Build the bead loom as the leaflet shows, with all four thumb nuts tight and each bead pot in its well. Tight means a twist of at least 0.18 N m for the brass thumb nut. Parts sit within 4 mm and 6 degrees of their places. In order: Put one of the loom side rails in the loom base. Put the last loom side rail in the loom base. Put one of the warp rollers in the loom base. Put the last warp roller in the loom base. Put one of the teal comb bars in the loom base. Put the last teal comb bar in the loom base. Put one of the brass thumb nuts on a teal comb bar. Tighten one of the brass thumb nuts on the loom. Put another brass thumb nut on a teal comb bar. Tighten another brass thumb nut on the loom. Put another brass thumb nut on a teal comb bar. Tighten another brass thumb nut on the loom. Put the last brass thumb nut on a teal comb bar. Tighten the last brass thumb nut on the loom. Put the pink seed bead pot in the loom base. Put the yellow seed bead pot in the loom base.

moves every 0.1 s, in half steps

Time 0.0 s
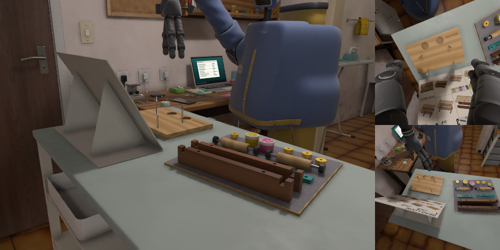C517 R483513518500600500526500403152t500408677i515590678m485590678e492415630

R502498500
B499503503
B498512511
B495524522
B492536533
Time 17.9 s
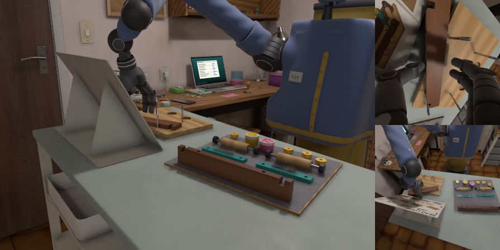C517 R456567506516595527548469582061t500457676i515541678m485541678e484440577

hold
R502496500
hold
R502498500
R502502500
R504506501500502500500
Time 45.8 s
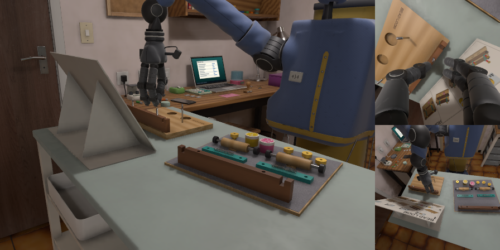C517 R472549484498600499471498404027t500474676i515524678m485525678e485436594

R540498436500438500500e516488435
R540500436500438500500e518490435
R538504436500438500500e520492435
R538506436500438500500
R538504436500438502500
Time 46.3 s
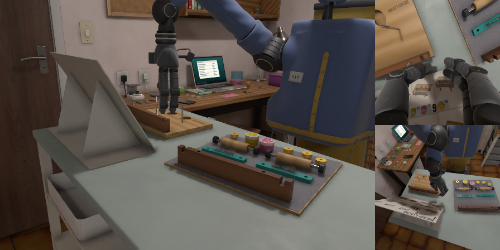C517 R482550467499600499530499404027t500474676i515524678m485525678e491432576

R538504436500438502500
R540506436500436500500e506516437
R538506434500436500500e506520437
R536508437500438500500e520508435
R540506436500438500500
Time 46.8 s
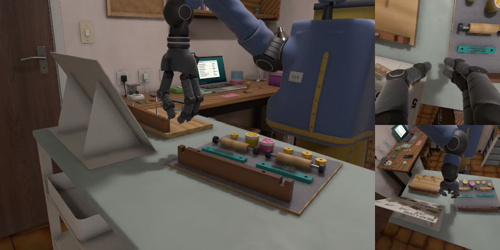C517 R491552451499600499574500433027t500474676i515524678m485525678e497433559

R542504436500438500500
R538506434500438500500
R538506436500438500500e541496432
R538506436500436500500e546494433
R538504436500436502500e546498435
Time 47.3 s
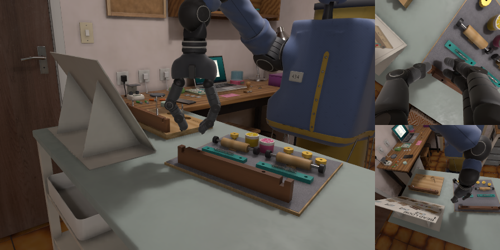C517 R502555432500600500600500492027t500474676i515524678m485525678e508430541

R538506436498438502500e532514439
R538506436498438500500e523524443
R536508437500438500500
R538508436500438500500
R540504436500438500500e541516440
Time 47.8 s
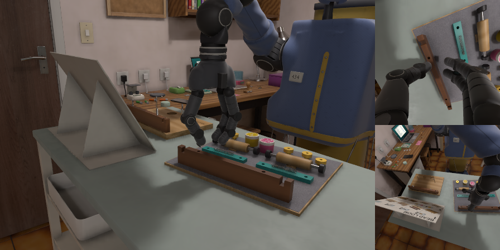C517 R511557414500600500587500549027t500474676i515524678m485525678e519433524

R535504443498444500500e527524448
R530504452498454500500e525522456
R522504467500466500500e520520465
R515500478500478500500e509516477
R509500489498490500500e500512488
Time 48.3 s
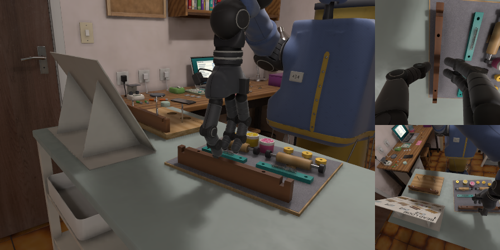C517 R517558404500600500566500575027t500474676i515524678m485525678e526437514

R504498497498496500500e497508496
Re497508496
hold
hold
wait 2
R500522500500502500500
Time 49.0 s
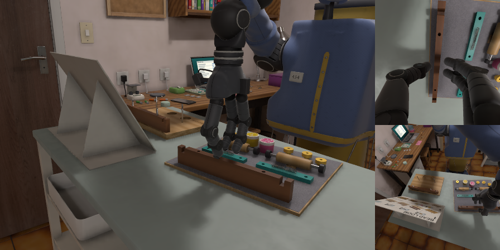C517 R517558404500600500565500576027t500474676i515524678m485525678e526437514

R498544500500504500500
R498544500
R500528502
R502510502
hold
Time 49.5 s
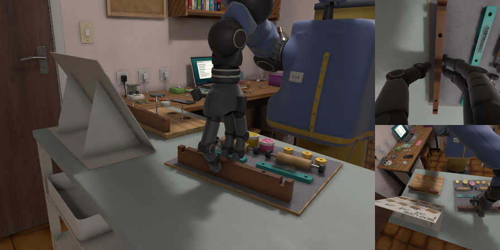C517 R516567404500600500566500575027t500474676i515524678m485525678e523442513

R504498499
Rt500505500i500495500m500495500
hold
Ri500495500m500495500
Rt500505500i500495500m500494500
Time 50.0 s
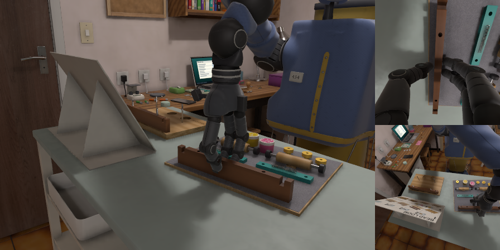C517 R517567404500600500566500575018t500479676i515520678m485520678e523442512

Rt500505500i500495500m500495500
Ri500495500m500494500
Rt500501499i500499499m500498499
Rt500508496i500493497m500493497
Rt500516492i500487494m500487494
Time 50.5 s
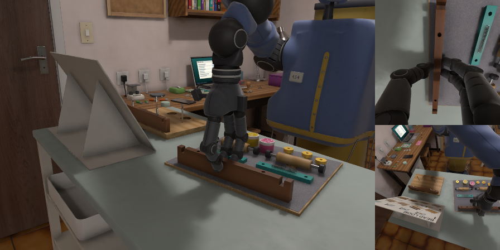C517 R517567404500600500566500575012t500482676i515517678m485517678e523442513

Rt500522490i500484493m500483493
hold
Rt500520491
Ri500484494
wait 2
R502460502
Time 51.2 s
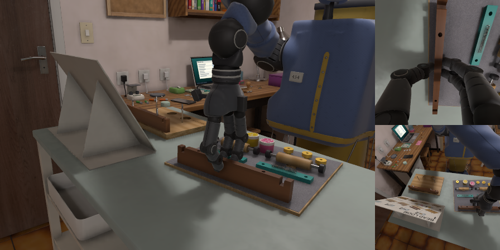C517 R517567404500600500566500575010t500484675i515516678m485516678e523442512

R499424508
R489416542500502500500
R480434579500504500500
R469454603500506500500e461452588
R465468614502506500500e458458594
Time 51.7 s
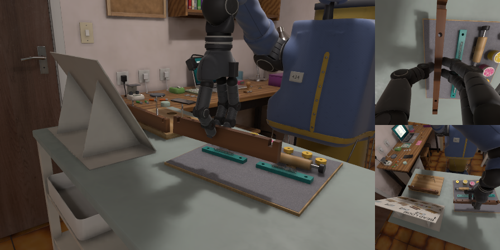C517 R513551416500600499568501574010t500484675i515516678m485516678e519429529

R465476616502506500500e456468597
R467476615e459472600
R467474615502504500500e463474602
R467476615502506500500e467478601
R465482618502506500500e471482603
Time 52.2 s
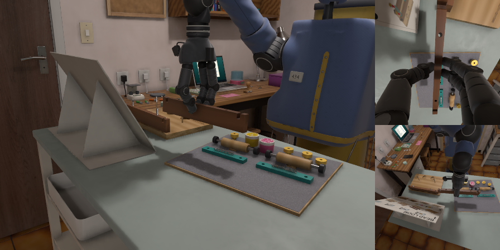C517 R502545450499600499572501570010t500484675i515516678m485516678e508421558

R465486618502506500500e473486602
R465490618502506500500e473492602
R465494618502506500500e477496602
R465498618502506500500e479498604
R465496616502506500500e483502603
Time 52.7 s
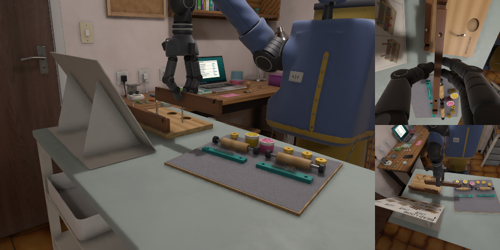C517 R493543479499600499575501566010t500484675i515516678m485516678e502418588

R465496618e488504605
R467498617502504500500e486512605
R468498611502506500500e470536607
R469500601502506500500e469544599
R475504582e472544578
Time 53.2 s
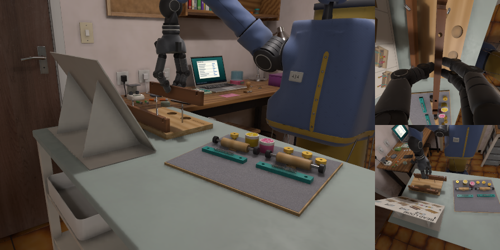C517 R483544512500600499578501562010t500484675i515516678m485516678e496424619

R484504559504504499500e469544557
R493504535e472540534
R496504519e478530517
R499500508502500502500e487518506
hold
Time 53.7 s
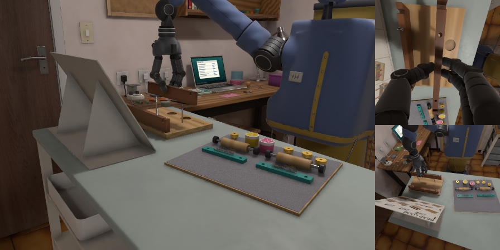C517 R480545522500600500579500561010t500484675i515516678m485516678e491432629

hold
hold
hold
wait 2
R502498500
R498500502502500498500
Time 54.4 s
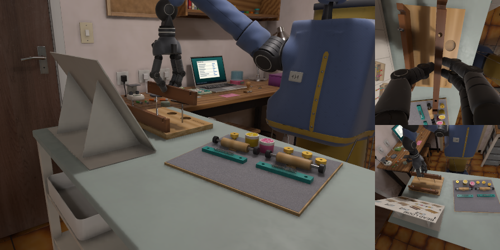C517 R480545522500600500579500561010t500484675i515516678m485516678e491432628

R497502506501500496500
R497504506501500496500
R497504506501500496500
R499504504
R500506502
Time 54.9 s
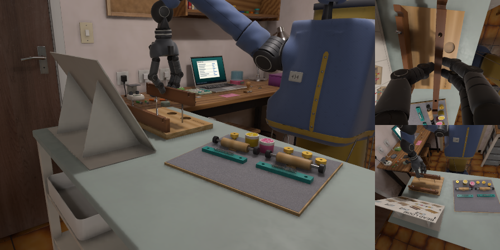C517 R478547524504600502579496561010t500484675i515516678m485516678e489434628

R502508502
R502508500t500519492m500483493
hold
hold
hold
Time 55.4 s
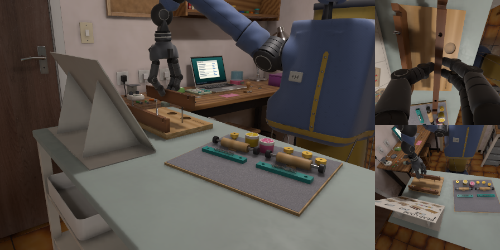C517 R478549524504600502579496561010t500484676i515516678m485516678e489435628

R504514501
R504534501e476532499
R502546500e463550497
R502546500e465548497
R502542500
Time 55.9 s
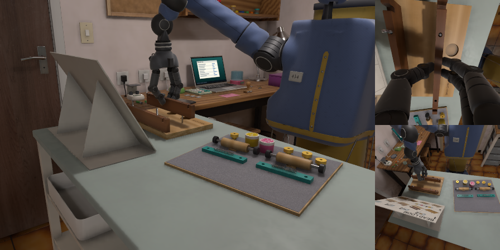C517 R478559524504600502579496561010t500484676i515516678m485516678e483442627

R504534499
R504522499500502500500
R502512500
hold
hold
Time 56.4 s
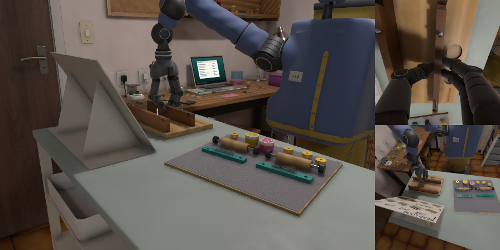C517 R478565524504600502580496560010t500484676i515516678m485516678e480445626

hold
Rt500509496i500492497m500491497
Rt500499500i500499500m500499500
Rt500498500i500501500m500501500
Rt500498500i500503500m500503500
Rt500497500i500504500m500504500
Rt500494500i500506500m500507500
hold
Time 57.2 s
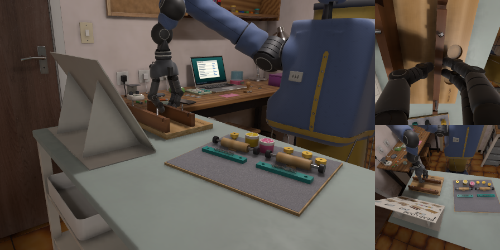C517 R478565524504600502580496560017t500480676i515520678m485520678e480446626

Rt500495501i500504500m500504500
hold
hold
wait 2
R506458497
R513422488t500497500i500503500m500503500e524464501
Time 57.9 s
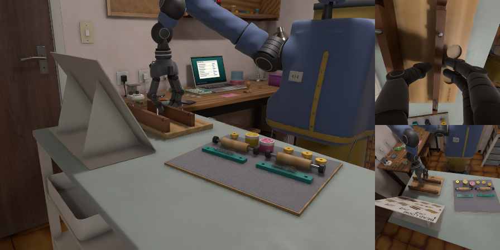C517 R478562524504600502580496560028t500474677i515525678m485525678e481444627

R539422459500496502500e526456468
R565448425t500496500i500503500m500503500e515462431
R578472405500496500500t500497500i500503500m500503500e510470410
R582488400500494500500e508476404
R582500402500494500500e505486399
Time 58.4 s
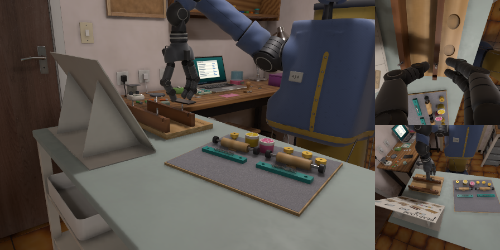C517 R494550505502600502577497563036t500470677i515529678m485529678e487433609

R584508402498494500500e504492397
R584512402e506498396
R584512402498496500500e510502396
R584514400498494500500e514504393
R584514400498494498500e520506392
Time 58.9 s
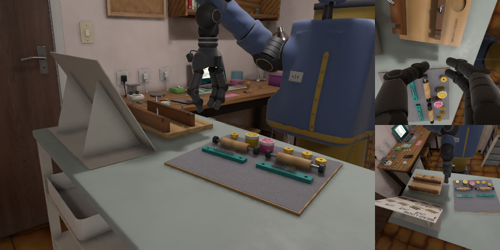C517 R515553478501600503574498567037t500469677i515529678m485529678e491431578

R584514402496494499500e524508394
R584514402496494501500e528512393
R584514400e534514393
R584514400498496500500e540514394
R584514402498494500500e545516395
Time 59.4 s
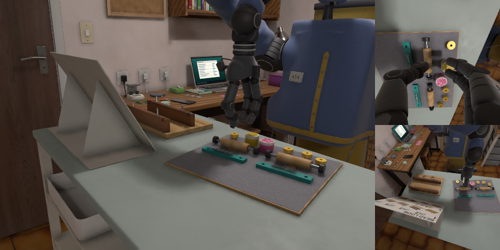C517 R535556454501600502572498570037t500469677i515529678m485529678e502432548

R584514402496494501500e549518397
R584514402496496501500e553522400
R580514405498496500500e558524404
R571512414498494500500e555522416
R561508429
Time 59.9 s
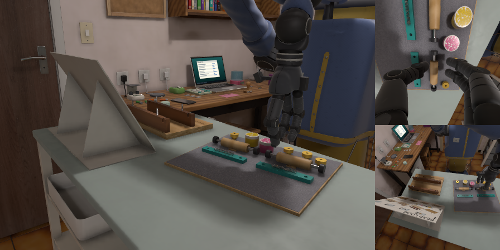C517 R557561428500600502568499573037t500469677i515529678m485529678e518436522

R544506450496498501500
R528504468
R512500486498498500500
hold
hold
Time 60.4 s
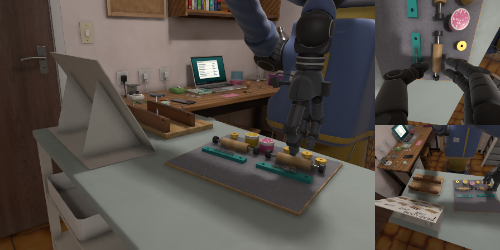C517 R565562418500600501567500575037t500469677i515529678m485529678e524438515

hold
R502498500
hold
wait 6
R498526502
R496550503
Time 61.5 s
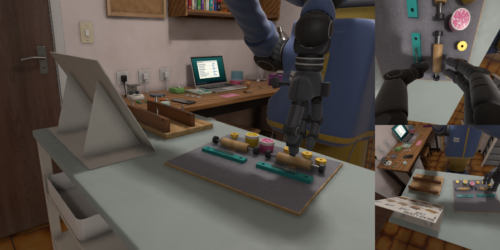C517 R565564418500600500566500575037t500469677i515529678m485529678e523440514

R498548500
R500530500
R502512502
hold
hold
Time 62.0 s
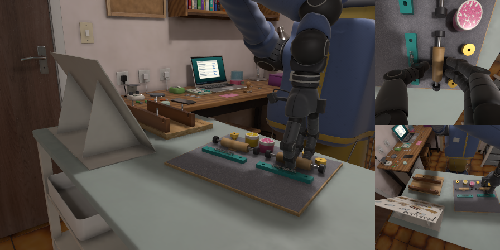C517 R564572419500600500566500575037t500469677i515529678m485529678e521444512

Rt500505500i500496500m500495500
R502500500t500508500i500493500m500492500
Rt500506498i500495499m500495499
Rt500503500i500497500m500497500
Rt500505500i500495500m500494500
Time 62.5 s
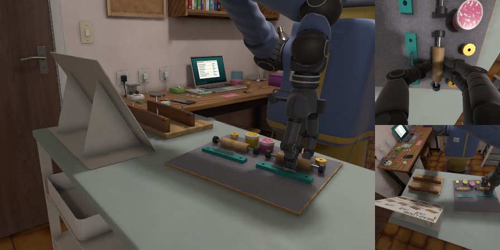C517 R564572418500600500566500575025t500476676i515524678m485524678e521444512

Rt500503501m500495500
Rt500499500i500495500m500499500
Rt500507497i500496498m500495498
Rt500515494i500491496m500490496
Rt500519493i500489496m500487495
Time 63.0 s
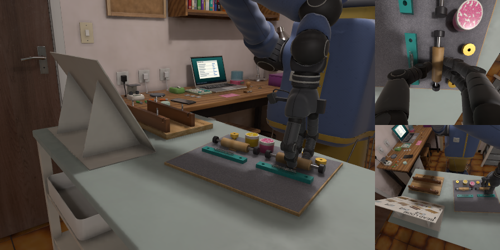C517 R564572418500600500566500575021t500478676i515521678m485521678e521444512

Rt500517493i500489496
Rt500516494
hold
R502490502
R502458502500498500500e511476511
R495426507500496500500e514456528
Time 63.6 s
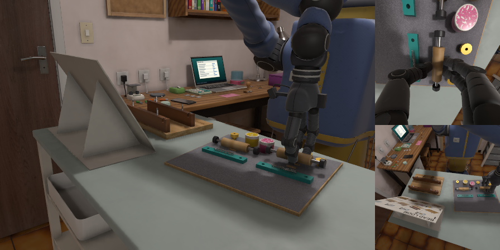C517 R564566419500600500566500575020t500478676i515521678m485521678e522442513

R468426532500482500500
R436448563500466500500
R416472582500454500500
R411486586500450500500e455466591
R411492588502450500500e459470590
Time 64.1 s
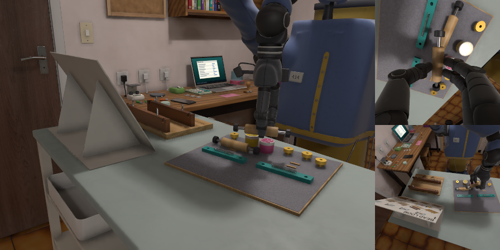C517 R544557437500600499535501594020t500478676i515521678m485521678e514430534

R413490588502452500500e461474590
R411490586502452502500e465478589
R411492586502450502500e469480589
R413492586502450500500e473480588
R413492586502452500500e478482590
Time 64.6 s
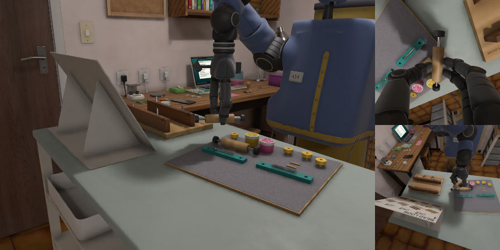C517 R520555461500600500489500599020t500478676i515521678m485521678e504423560

R413490586500452502500e460506592
R413490588500450502500e446524594
R412492584502452500500e440538593
R417494577502454502500e437552587
R435500561502464502500e452544565
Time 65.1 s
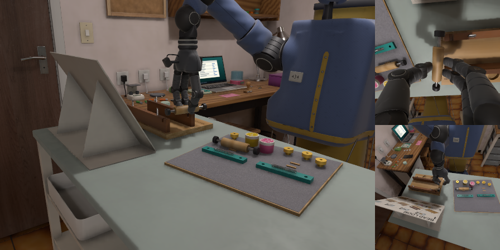C517 R496554483501600499447501585020t500478676i515521678m485521678e490430587

R457506544502474502500
R477506525502484502500e485516520
R489504511e485520510
R497500504500498502500e488516504
hold
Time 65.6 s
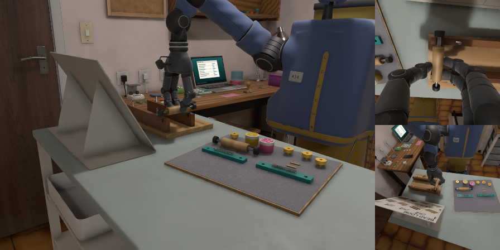C517 R490556489500600500439500579020t500478676i515521678m485521678e486435594

hold
hold
R502498500
hold
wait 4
R504496497
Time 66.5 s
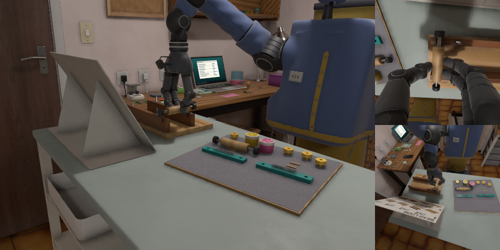C517 R491556489500600500439500579020t500478676i515521678m485521678e486435594

hold
hold
hold
R504498499
R504502499500502502500
R502506498
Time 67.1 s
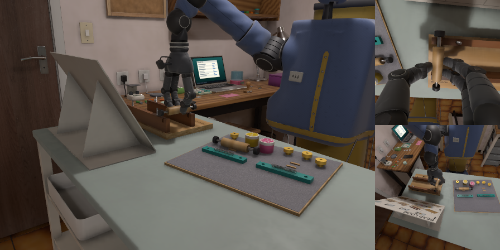C517 R491556488500600500439500579020t500478676i515521678m485521678e486435593

R502508498
R502508500
R502508500
R502508500
R504508499
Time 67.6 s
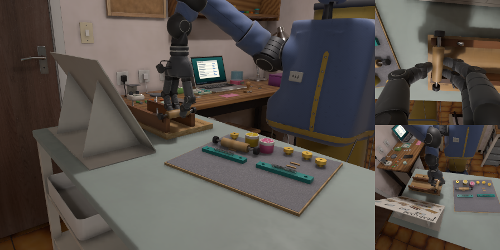C517 R491559488499600500440500580020t500478676i515521678m485521678e485436592

R504508499
R502508500
R502508500
R502508500
R502510500
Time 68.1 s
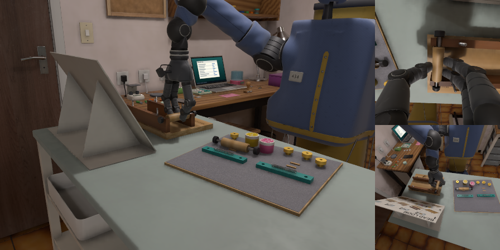C517 R491563488499600500440500580020t500478676i515521678m485521678e484438591

R504508499
hold
R502496500
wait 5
R504498501t500512496i500491497m500490497
Rt500505499i500496499m500496499
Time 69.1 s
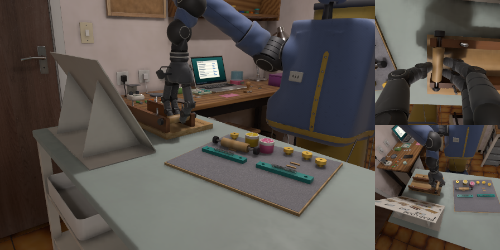C517 R491564488499600500440500580020t500478676i515521678m485521678e483439591

Rt500499500i500501500m500501500
R502496500t500498500i500502500m500502500
Rt500497500i500503500m500503500
Rt500496500i500504500m500504500
Rt500494500i500506500m500506500
